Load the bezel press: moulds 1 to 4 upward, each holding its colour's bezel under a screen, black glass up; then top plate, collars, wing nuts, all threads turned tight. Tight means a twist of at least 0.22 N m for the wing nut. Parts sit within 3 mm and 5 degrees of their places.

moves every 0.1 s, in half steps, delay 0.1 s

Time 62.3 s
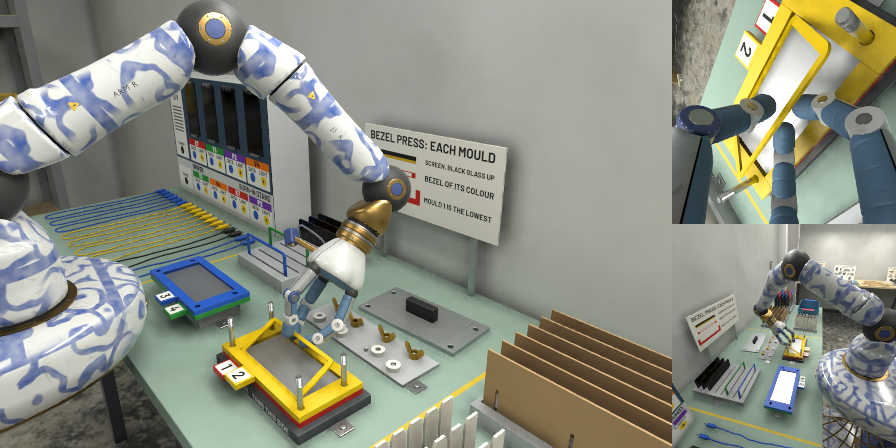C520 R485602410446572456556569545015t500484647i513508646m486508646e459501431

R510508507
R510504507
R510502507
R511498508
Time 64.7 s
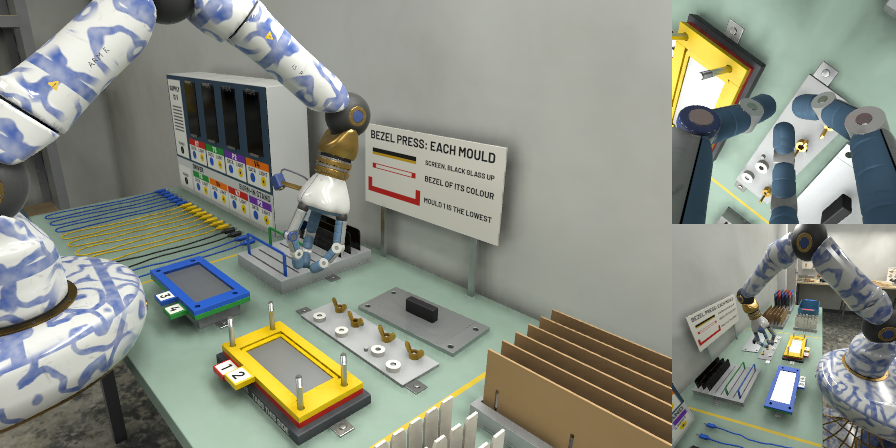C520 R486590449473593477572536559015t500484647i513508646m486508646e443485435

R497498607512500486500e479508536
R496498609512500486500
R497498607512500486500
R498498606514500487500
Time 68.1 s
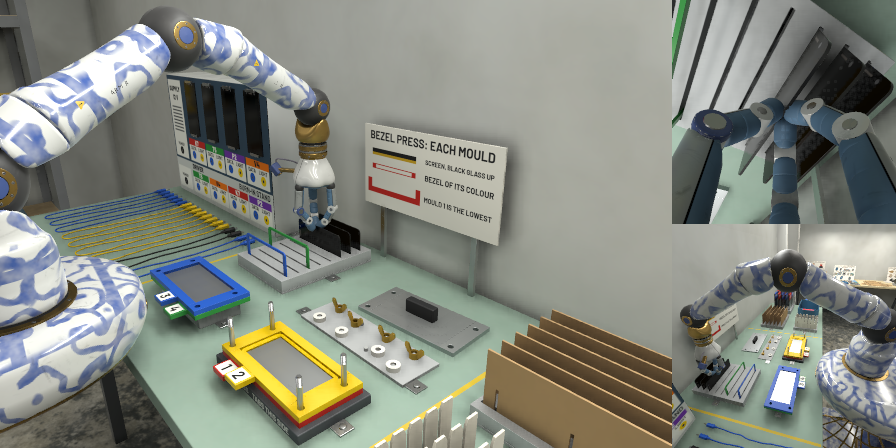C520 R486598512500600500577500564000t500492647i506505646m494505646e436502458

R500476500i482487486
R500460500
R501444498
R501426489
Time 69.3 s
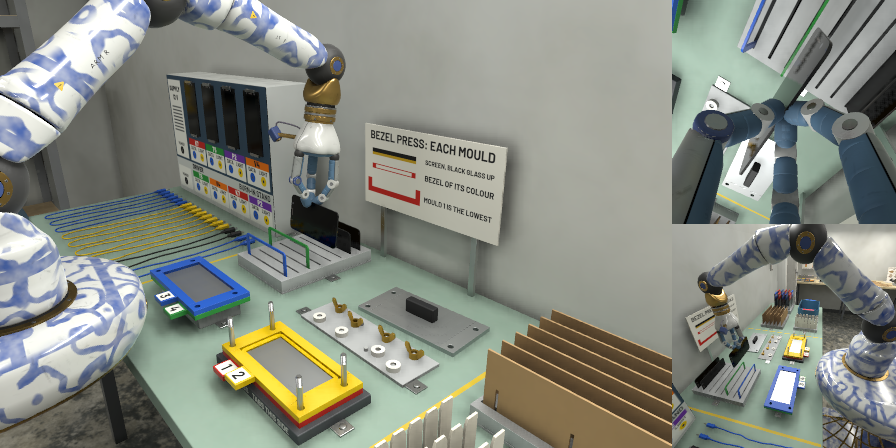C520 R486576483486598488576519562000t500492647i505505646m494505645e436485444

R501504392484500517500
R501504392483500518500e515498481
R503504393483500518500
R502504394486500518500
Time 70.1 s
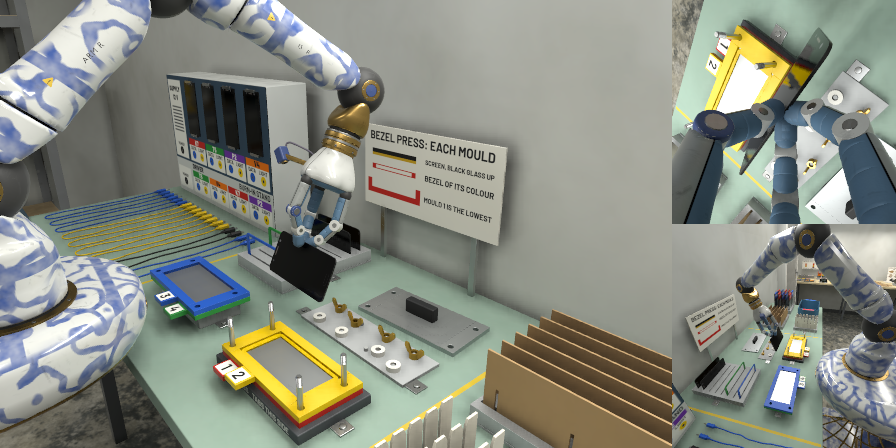C520 R486578437462587469567549556000t500492647i505505646m494505645e443483432

R500518398484500517500
R499538413487500516500
R495554432487500516500
R494554460489500512500
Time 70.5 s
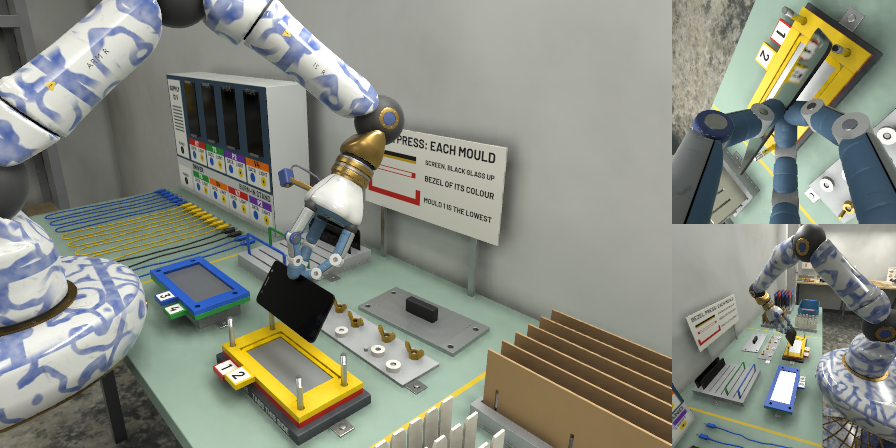C520 R486582415451578461560563550000t500492647i505505646m494505645e450487428

R494544486492500507500
R495526497
R498512499
hold
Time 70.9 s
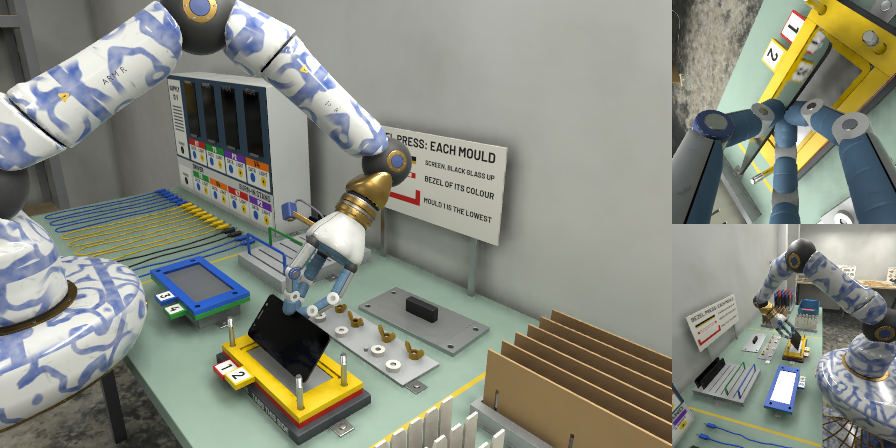C520 R484592409446572456556569546000t500492647i505505646m494505645e455495429

hold
hold
hold
R495506497498498499500
R490512493
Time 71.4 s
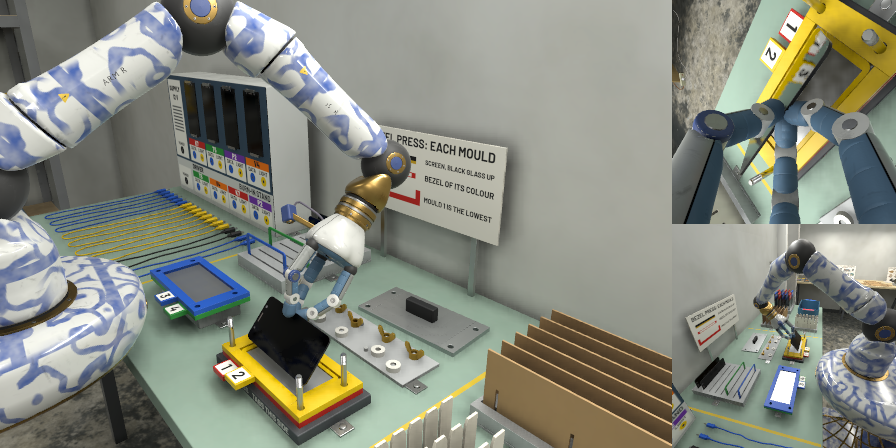C520 R484592409447572456556569546000t500492647i505505646m494505645e455495429

R490514493498500499500
R494514494
R496510498
R498506499
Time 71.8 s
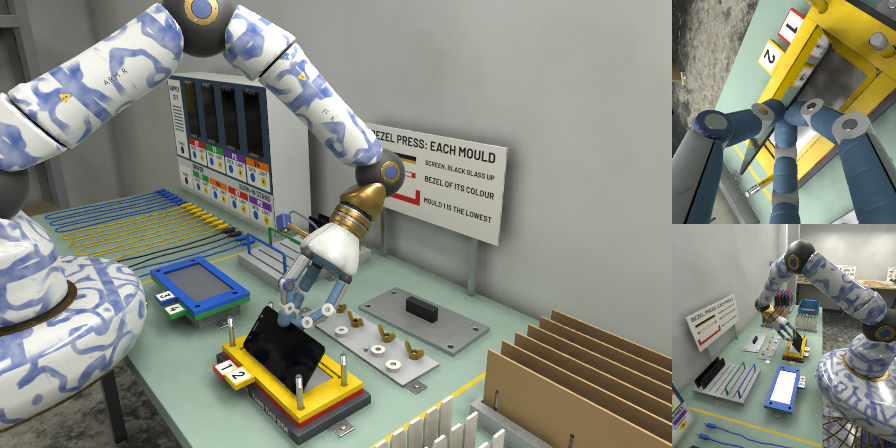C520 R482595408447572455556569545000t500492647i505505646m494505645e455495430

R497504496
R496502495
hold
hold
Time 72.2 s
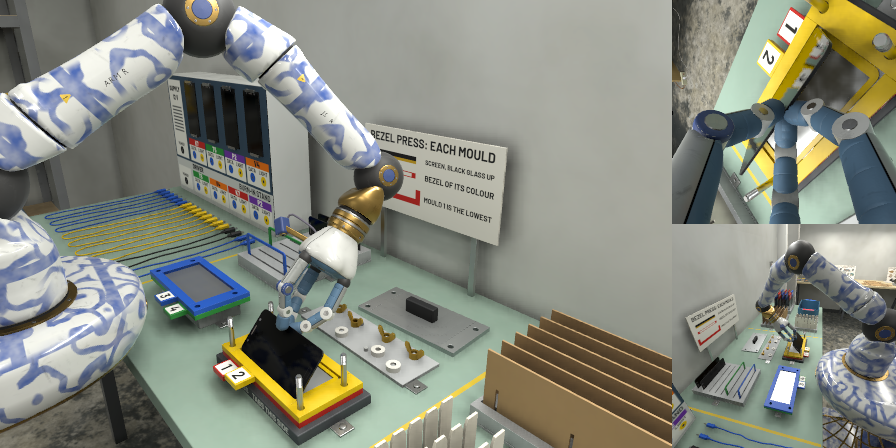C520 R482596407447572455556569545000t500492647i505505646m494505645e456495430

R498500499
hold
Rt500513493i486491490m514491491
Rt500504498i495497497m505497497
Rt500499500i501500500m499500500
Rt500499500i501500500m499500500
Rt500499500i501500500m499500500
Rt500498500i502501500m498501500
Rt500494500i505502500m495502500
Rt500494499i507502500m493503500
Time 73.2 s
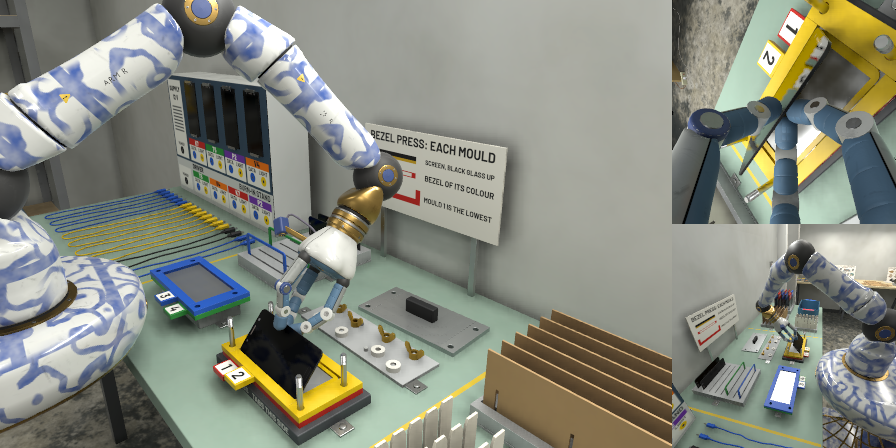C520 R482596407447572455556569545006t500489647i508507646m492507646e455495430

Rt500496499i505501500m494502500
Rt500499500m497500501
R502500501
R508510506
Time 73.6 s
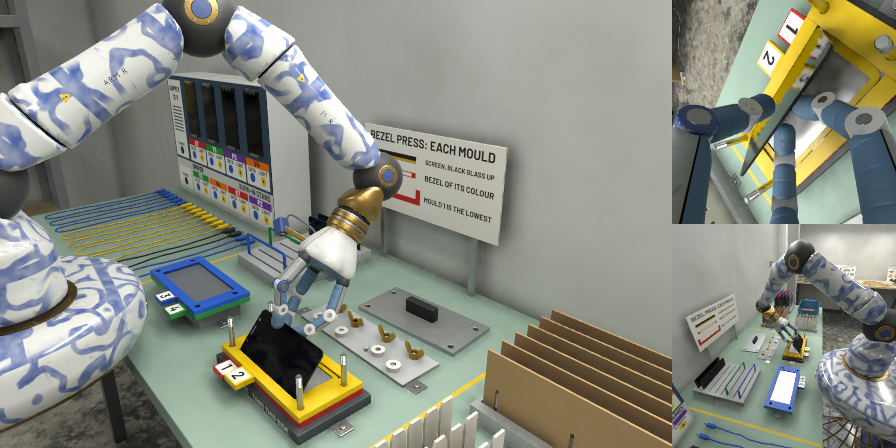C520 R482596407447572455556569545016t500484647i513508646m486509646e455495430

R514520512
R514522512
R511520508
R510520507
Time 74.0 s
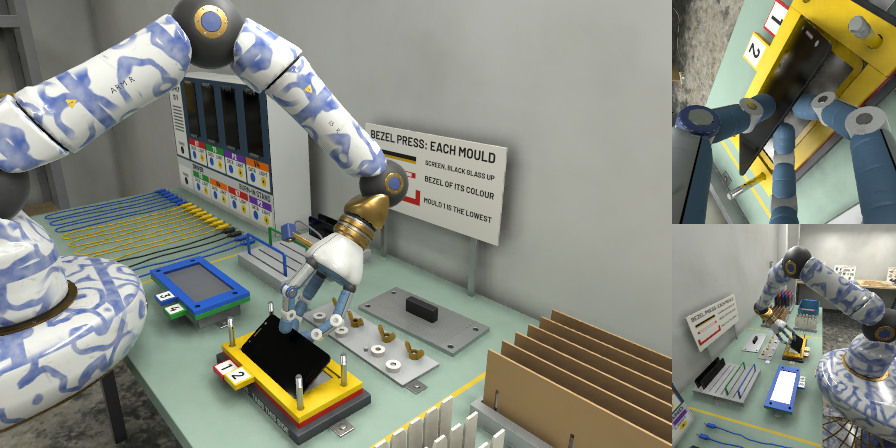C520 R484600409447572455556570545016t500484647i514508646m486508647e457499431

R508520506
R508516506
R510510507
R510504507
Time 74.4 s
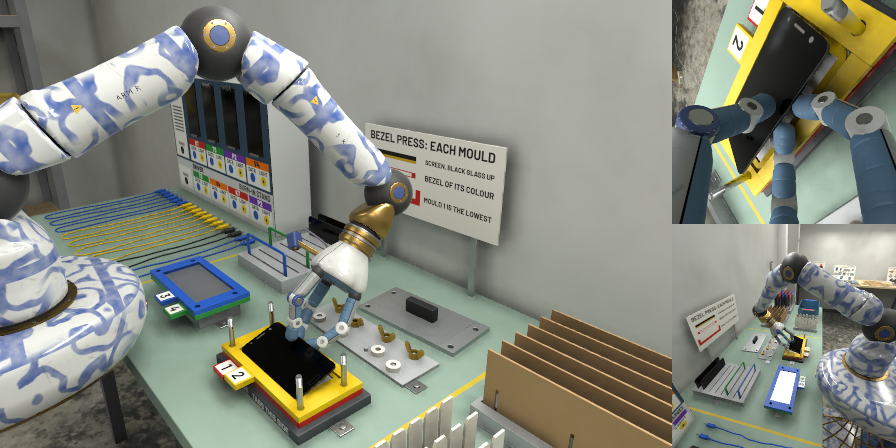C520 R486604411447572455556569545016t500484647i514508646m486508647e459503431

R510500507
R510494510
R510488512502500496500
R502470517508500489500
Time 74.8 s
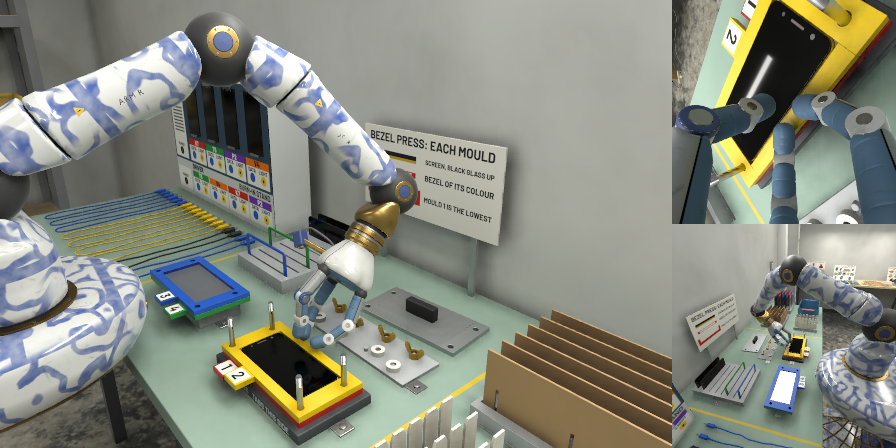C520 R488603413448572455556569545016t500484647i514508646m486508647e460505432

R493452521517500482500
R488448523518500480500
R489456521517500482500
R492468516512500486500
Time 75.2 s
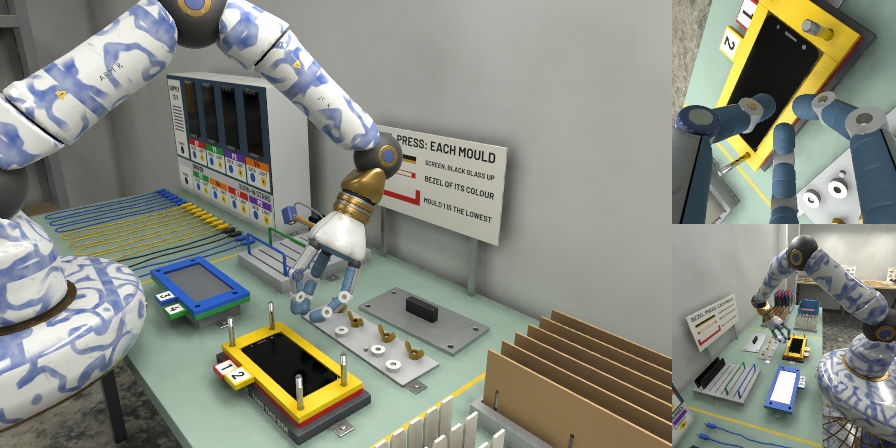C520 R487595418458583463564556552016t500484647i514508646m486508647e453493430

R495480509507500490500
R498490504
hold
hold
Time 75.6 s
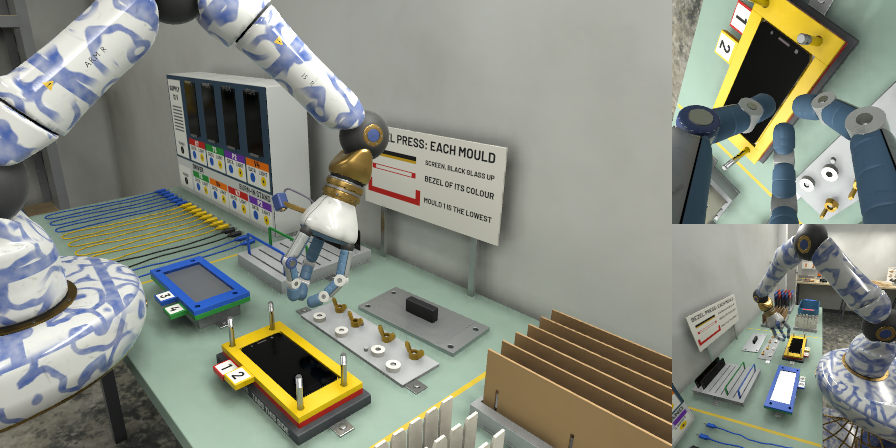C520 R487591420463587467568549555016t500484647i514508646m486508647e448485428

hold
R490498506503492499500t500495500i505502500m496502500
R477498513507484499500t500489500i510505500m491505500
R465496520510476498500t500485500i514508500m487508500
R459498526513470498500t500483500i516509500m484509500
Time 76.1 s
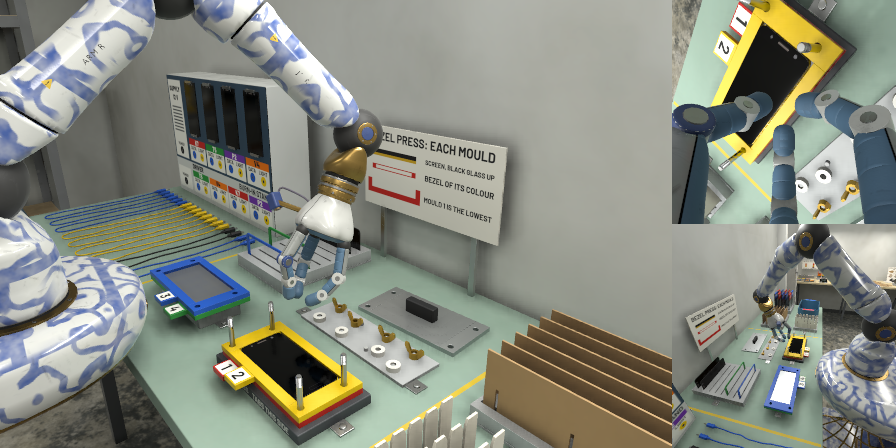C520 R484591421465588467564548560025t500479647i518510646m482510647e446483428

R455498530515468497500t500483500i516509500m484509500
R454498527515466497500t500482500i516509500m484509500
R454500527515466497500t500482500i516509500m484509500
R454502527515468497500t500482500i516510500m484510500
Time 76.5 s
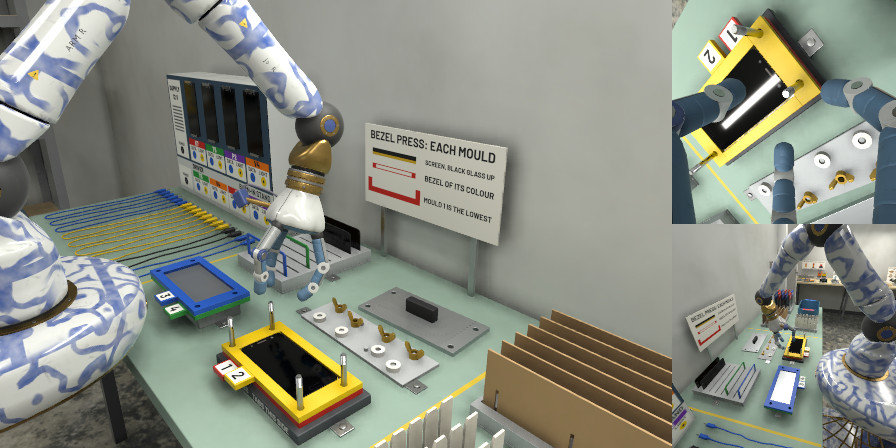C520 R475591427475592469549539578068t500457647i536521647m464521647e437475426

R454506527515468497500t500483500i516510500m484510500
R454508527514466499500t500483500i516509500m484509500
R454508527514466499500t500482499i516509499m484509499
R455508528515466497500t500488499m488506499
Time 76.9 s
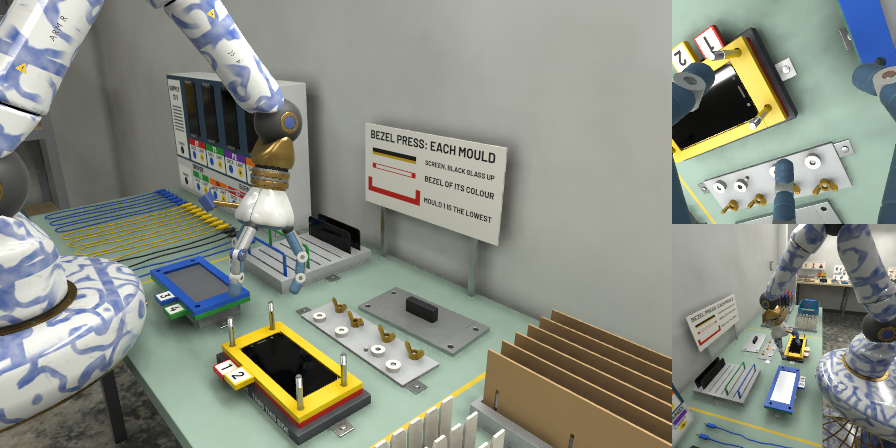C520 R466592433484595475528529591114t500434647i556533647m444533647e430470424

R454510527515468497500t500492499
R454510527514468499500t500497500i502501500
R455510526514468499500t500499500
R456510527515466497500t500501500
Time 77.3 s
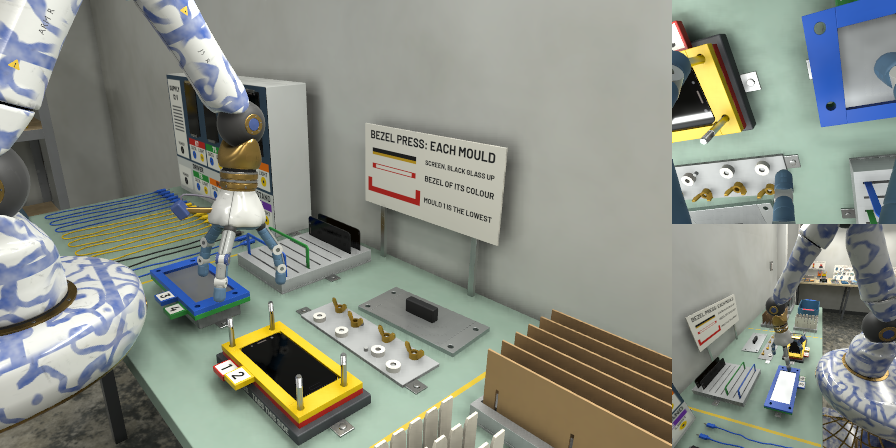C520 R456594439492598482505518598140t500421646i567539646m432539647e424466423

R455510528515466497500
R455510528515468497500t500501500
R457510525514468499500
R458508523514470499500
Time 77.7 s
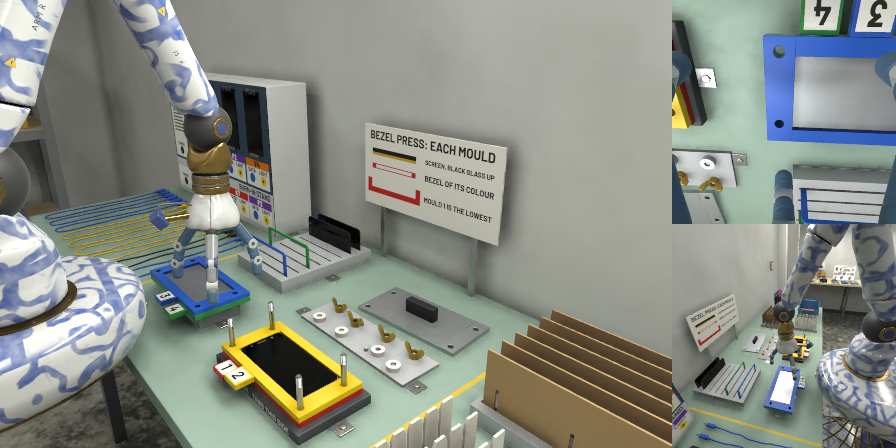C520 R446597446498600492480508598140t500422646i567539646m432539647e420464421

R469506520512478499500
R479504514507484499500
R490504506
hold
